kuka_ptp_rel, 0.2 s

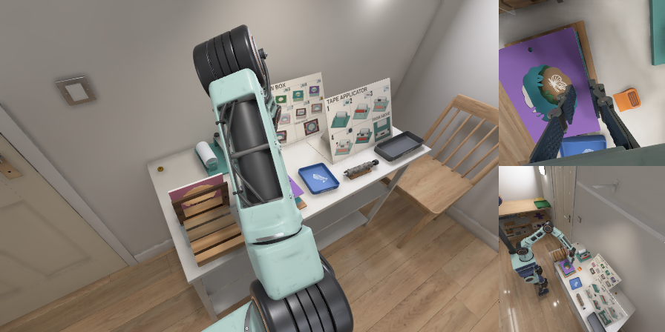R joints 7 49 -29 98 -148 -43 -142, 485 -238 100, -1 1 -100, 100 1 -1, 26. Torso joints 430. Base. Head -29 46. Camera -9 97 768, 61 -33 -72, -48 -88 0

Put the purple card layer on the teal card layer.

PTP_REL {A1 0.15, A2 0.50, A3 0.28, A4 -0.06, A5 0.26, A6 0.47, A7 -0.14}
GRIP(11.9)
